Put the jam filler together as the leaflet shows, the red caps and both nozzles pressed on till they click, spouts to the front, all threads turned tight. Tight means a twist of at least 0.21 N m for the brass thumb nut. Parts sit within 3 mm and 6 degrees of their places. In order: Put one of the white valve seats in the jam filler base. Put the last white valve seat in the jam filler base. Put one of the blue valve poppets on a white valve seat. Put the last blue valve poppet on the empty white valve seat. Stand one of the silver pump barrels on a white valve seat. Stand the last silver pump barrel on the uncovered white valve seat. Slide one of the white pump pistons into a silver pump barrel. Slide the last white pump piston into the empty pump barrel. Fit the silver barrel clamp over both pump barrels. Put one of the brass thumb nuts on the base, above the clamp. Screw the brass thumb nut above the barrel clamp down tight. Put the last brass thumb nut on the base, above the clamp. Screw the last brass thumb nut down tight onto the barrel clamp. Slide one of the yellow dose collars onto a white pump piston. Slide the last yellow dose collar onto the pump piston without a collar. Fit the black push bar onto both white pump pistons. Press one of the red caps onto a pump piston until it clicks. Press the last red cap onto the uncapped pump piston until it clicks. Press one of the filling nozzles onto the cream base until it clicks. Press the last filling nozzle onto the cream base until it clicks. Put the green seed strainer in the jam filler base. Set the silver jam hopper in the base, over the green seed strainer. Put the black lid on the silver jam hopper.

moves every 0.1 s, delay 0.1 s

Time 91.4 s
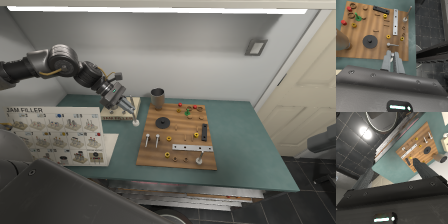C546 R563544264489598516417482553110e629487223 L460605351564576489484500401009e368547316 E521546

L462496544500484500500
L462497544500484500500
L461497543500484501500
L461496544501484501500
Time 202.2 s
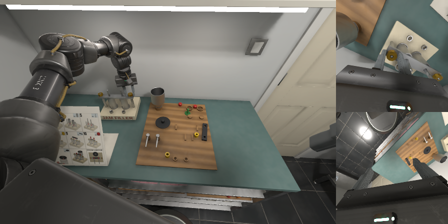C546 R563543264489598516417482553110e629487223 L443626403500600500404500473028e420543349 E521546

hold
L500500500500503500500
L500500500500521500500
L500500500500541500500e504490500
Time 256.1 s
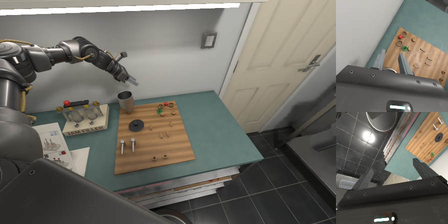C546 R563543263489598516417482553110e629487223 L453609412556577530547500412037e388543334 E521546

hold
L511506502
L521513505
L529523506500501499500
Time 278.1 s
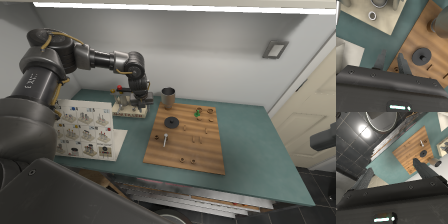C546 R563543264489598516417482553110e629486223 L469633374498599517599500512033e416540347 E521546

L540513460500502500500
L539513461
L540513462
L538513467
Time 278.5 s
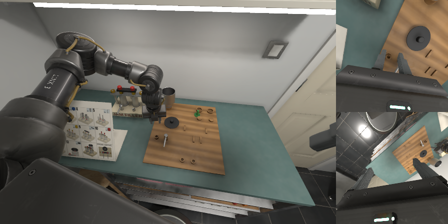C546 R563543264489598516417482553110e629487223 L486639358498598517599500510033e431543351 E521546

L533515472500501500500e541510501
L522516482e529509500
L511517491
L503511498
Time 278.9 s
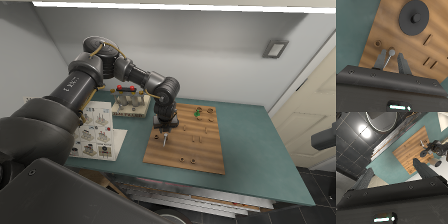C546 R563543264489598516417482553110e628486223 L497645348498598517600500510033e448548352 E521546

hold
L499500500
hold
hold
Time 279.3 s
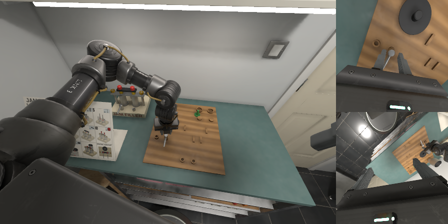C546 R563543264489598516417482553110e629486223 L498647348498598517600500510033e449549351 E521546

Re502496502 L500509499
L500519499
L500523500
L499519500
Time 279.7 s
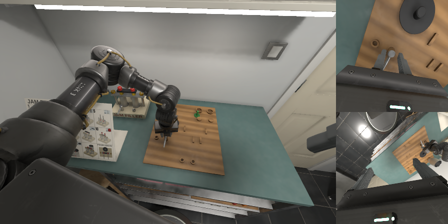C546 R563544264489598516417482553110e629487224 L498653348498599517600500509033e449553352 E521546

L500510500
hold
L500500499
L500500499500500500479
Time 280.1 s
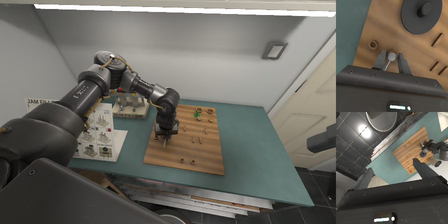C546 R563544264489598516417482553110e629487224 L498657348498598517600500509033e450557352 E521546

hold
hold
hold
hold
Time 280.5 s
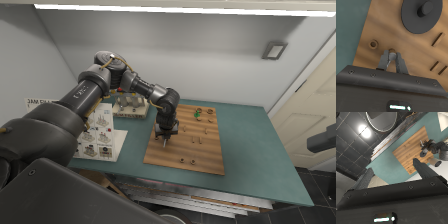C546 R563544264489598516417482553110e629487224 L498657348498599517600500509021e450557352 E521546

hold
L499491501
L497480503
L489471510
L480468518
L471469526499499500500
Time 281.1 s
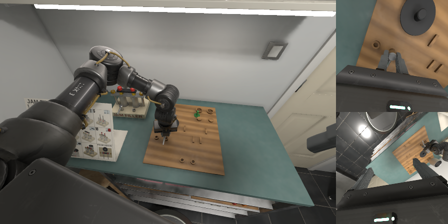C546 R563544264489598516417482553110e629487224 L496650349498598517600500509021e447552352 E521546

L466471531e457477497
L462474534500498500500e458478494
L462475535
L462477535500498500500
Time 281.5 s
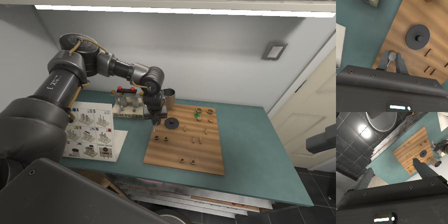C546 R563544264489598516417482553110e629487224 L481637363498599517599500511021e426541349 E521546

L462477535
L461480535500499500500
L460482536500498500500
L459488537e478494492
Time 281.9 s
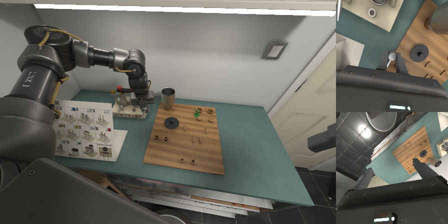C546 R563544264489598516417482553110e629487224 L467629376498599516599500513021e415538347 E521546

L460493537501498500500e483498494
L464505533e487504496
L470517527501499501500
L480530518
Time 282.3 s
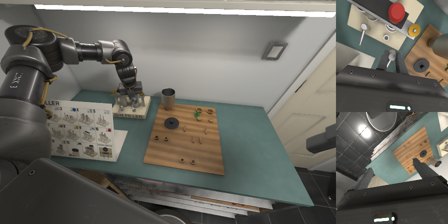C546 R563545264489598516417482553110e629487224 L451627390498599516599499515021e407537344 E521546

L490536510
L496534504
L500525500
L501513499
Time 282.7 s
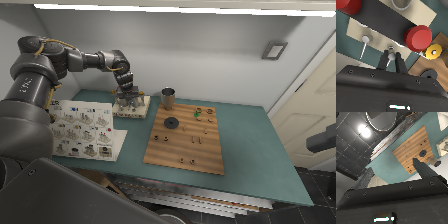C546 R563544264489598516417482553110e629487224 L445639396497599516599500516021e408545345 E521546

hold
hold
hold
hold
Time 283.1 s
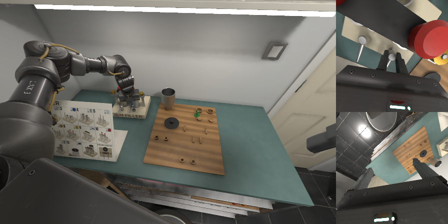C546 R563544264489598516417482553110e629487224 L445643396497599517599500516021e408547345 E521546

L499503499
L499505498
L499507499
L500508500
L500509500
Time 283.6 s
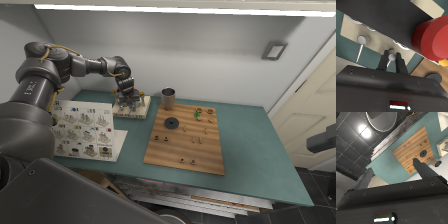C546 R563544264489598516417482553110e629487224 L445645395497599517599500516021e408548345 E521546

L500509499
L499509499499500500500
L499510499
L499512499
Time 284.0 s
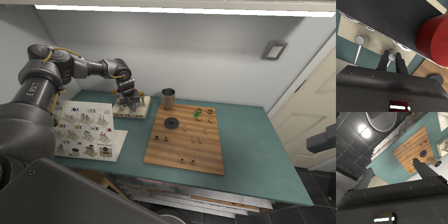C546 R563544264489598516417482553110e629487224 L445647396497598518599500516021e408550346 E521546

L499512499
hold
hold
L499506499
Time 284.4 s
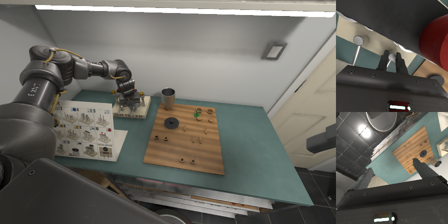C546 R563544264489598516417482553110e629487225 L445648396497598517599500516021e409551347 E521546

L499502499
L500500499
L500499499
L500498499
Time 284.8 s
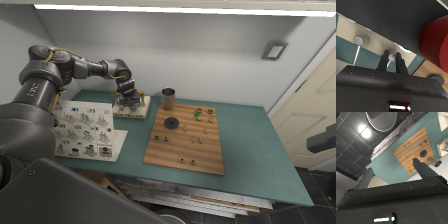C546 R563544264489598516417482553110e629487224 L445648395497599517599500516021e408550346 E521546

hold
hold
L500499499
L500500499500500500510
L500500499500500500508
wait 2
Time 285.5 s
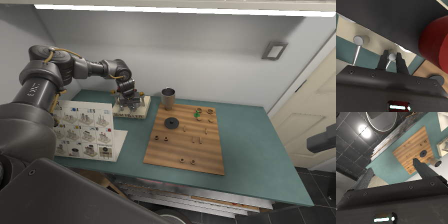C546 R563544264489598516417482553110e629487224 L445648395497599516599500516030e409550346 E521546

L500499500
L500491501
L500481500
L500469500e496481497
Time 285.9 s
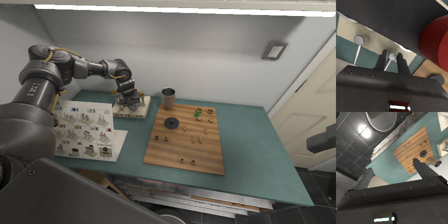C546 R563544264489598516417482553110e629487224 L445647395497599516599500516029e408550345 E521546

L500462499499499500500e496477496
L502461500497494499500e503476498
L504467500494488499500e510482501
L506476501493484498500
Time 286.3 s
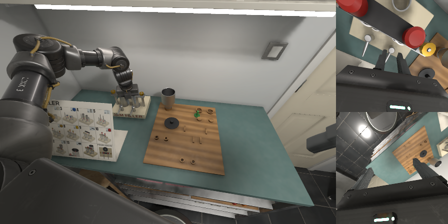C546 R563544264489598516417482553110e629487224 L445631395497599514598500521029e409539345 E521546

L508485501492483498500
L507490501492483498500
L507490500492483497500e517494504
L507491499493483496500e514493503
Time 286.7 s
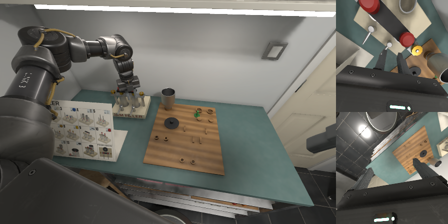C546 R563544264489598516417482553110e629487224 L448625395498600504591500541029e414538346 E521546

L507490500494483496500e513495503
L507490501494484496500e510498502
L508490501494484495521e510497502
L508491501494483495500e508495501
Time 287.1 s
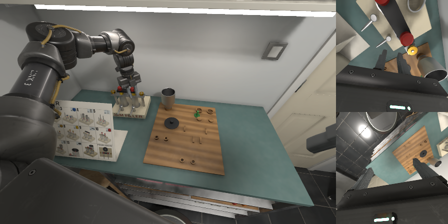C546 R563544264489598516417482553110e629487224 L451621396504600495579500562029e419536347 E521546

L507491501495484495500e506496501
L505494501497490497500e503497500
hold
hold
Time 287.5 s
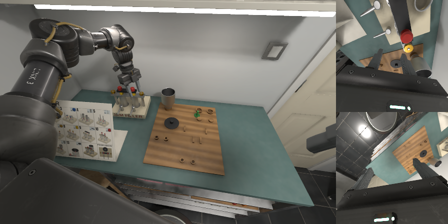C546 R563544264489598516417482553110e629487224 L453617396512599489564500577050e421535347 E521546

hold
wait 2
B500500497
B500500487
B500500472
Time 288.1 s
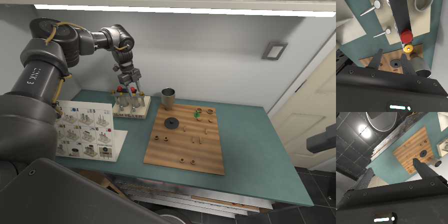C546 R563544264489598516417482553110e629487224 L453618396512599489564500577050e421535347 E521546

L502499500 B500500457
B500500446
R503500498 L503499499 B500500436
L502499499 B500500429
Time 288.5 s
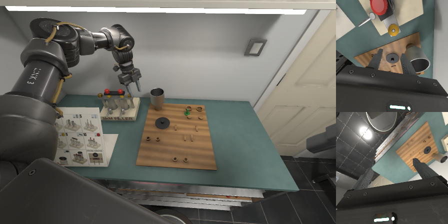C546 R563544264490598516417482553110e629487224 L454618396512599489564500577050e422535347 E521546

B500500425
B500500425
L500500500 B500500428
B500500433
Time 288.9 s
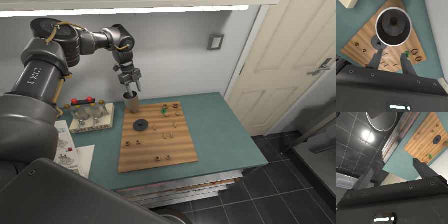C546 R563544263489598516417482553110e629487224 L454617396512599489564500577050e422534348 E521546

B500500442
B500500454
L498500499 B500500466
B500500480
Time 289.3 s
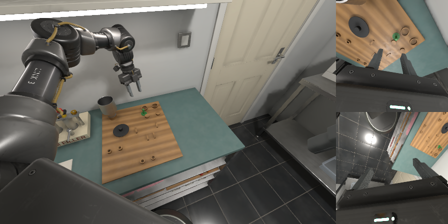C546 R563545263489598516417482553110e629487224 L454617396512599489564501577050e422535348 E521546

R498500501 L497500500
hold
hold
hold
